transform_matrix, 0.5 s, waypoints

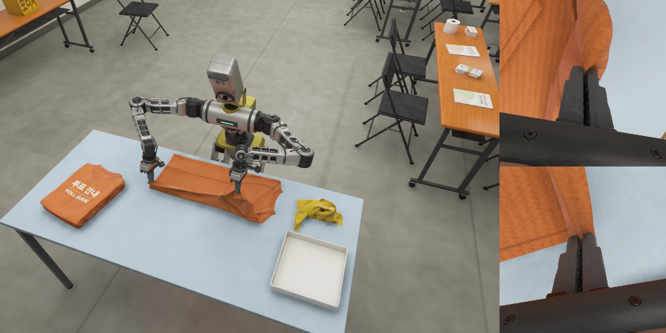R 421 -323 66, 26 0 -97, 97 0 26, 3. L 415 170 171, 26 0 -96, 96 -1 26, 2. Base. Camera 1389 557 1430, -66 -22 -72, -33 95 1
right matrix: 0.000 0.966 0.257 0.421 1.000 -0.001 0.001 -0.323 0.002 0.257 -0.966 0.066; gripper: 0.003
left matrix: 0.006 0.964 0.264 0.415 1.000 -0.006 -0.001 0.170 0.000 0.264 -0.964 0.171; gripper: 0.002
base: 0.000 0.000 0.000

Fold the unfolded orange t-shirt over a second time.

right matrix: 0.000 0.966 0.258 0.420 1.000 -0.001 0.001 -0.324 0.001 0.258 -0.966 0.065; gripper: 0.000
left matrix: 0.006 0.964 0.265 0.415 1.000 -0.006 -0.001 0.170 0.000 0.265 -0.964 0.171; gripper: 0.000
